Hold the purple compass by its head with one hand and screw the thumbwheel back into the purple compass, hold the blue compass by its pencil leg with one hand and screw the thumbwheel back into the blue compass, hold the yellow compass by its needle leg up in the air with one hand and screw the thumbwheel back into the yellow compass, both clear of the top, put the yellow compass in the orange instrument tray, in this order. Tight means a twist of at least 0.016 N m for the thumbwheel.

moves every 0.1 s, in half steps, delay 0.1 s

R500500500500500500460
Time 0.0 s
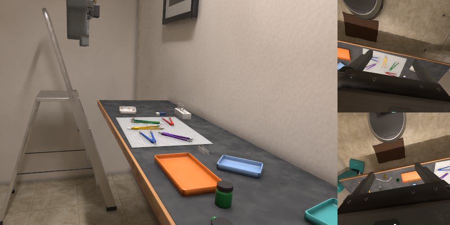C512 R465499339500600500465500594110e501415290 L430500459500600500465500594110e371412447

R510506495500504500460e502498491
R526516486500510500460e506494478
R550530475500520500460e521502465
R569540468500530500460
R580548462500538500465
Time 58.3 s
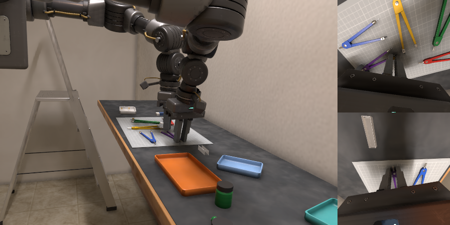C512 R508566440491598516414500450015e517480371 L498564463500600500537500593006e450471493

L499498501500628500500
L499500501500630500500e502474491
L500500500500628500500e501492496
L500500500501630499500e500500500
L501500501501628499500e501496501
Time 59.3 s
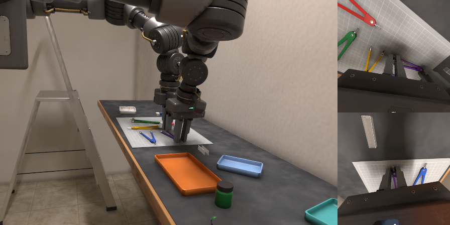C512 R508566440491598516413500450015e517481371 L498564464500600500550500413006e451464490

L500500500500628500500e502504504
L500500500500630500500e501500501
L500500500500630500500e500500500
L500500500500630500500e500500500
L500500500500602500500
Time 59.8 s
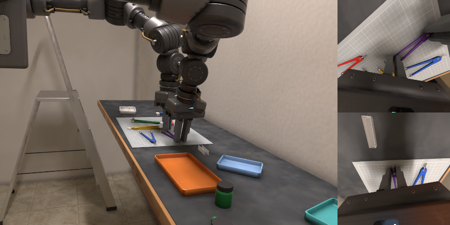C512 R508566440491598516414500450015e517479371 L498564464500600500444500417006e451465490

L500498500500554500500
hold
hold
hold
L500500500499500499510
L500500500499500499507
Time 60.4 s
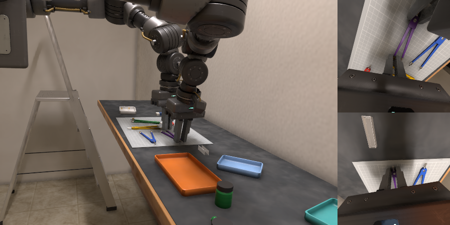C512 R508566440491598516414500450015e517479371 L498564464500600501419500442006e451464490

hold
hold
L500500500500474500500
L500500500499426501500
L500500500499388501500
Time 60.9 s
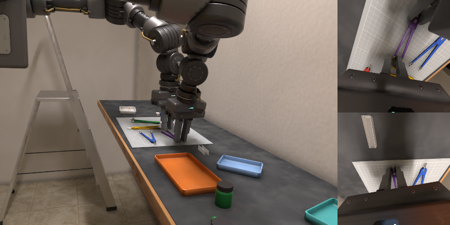C512 R508566440491598516414500450015e517479371 L498564464500600500422500437013e451464491

L500500500500372500500
L500500500501370501500
L497500500501372501500e500526503
L499502499500372500500e500514503
L500500500500370500500e499498501
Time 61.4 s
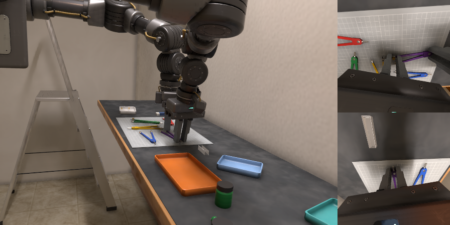C512 R508566440491598516414500450015e517479371 L498564463500600500515500401013e450472493

L500500500500370500500e500500500
L500498500500372500500e503502500
L500500500500372500500e500498500
L500500500500372500500e501498499
L499500499500372500500e500502500
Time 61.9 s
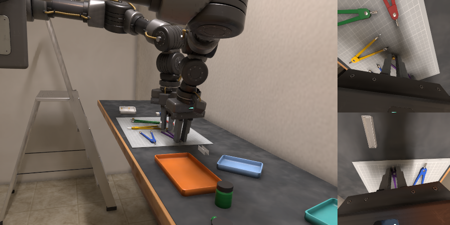C512 R508566440491598516414500450015e517479371 L499564464500600500596500471013e450472493

L499500499500370500500e500502500
L499500501500372500500e503500500
L500500500500370500500e503498497
L500498500499370501500e501498499
L500498500499370501500e500502500
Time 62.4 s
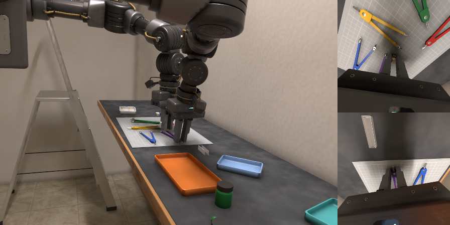C512 R508566440491598516414500450015e517479371 L498564464500600500568500573013e450472493

L499500501500370500500e499498501
L500500500500370500500
L500500500500398500500
L500500500500446500500
hold
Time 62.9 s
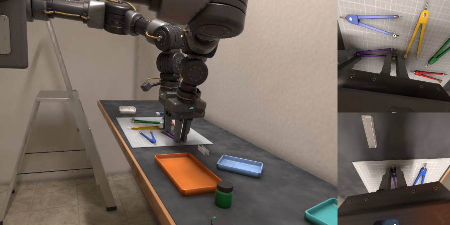C512 R508566440491598516414500450015e517479371 L498564464500600500469500595013e450474493

L500500500500498500500
hold
L500500500500500500486
hold
hold
hold
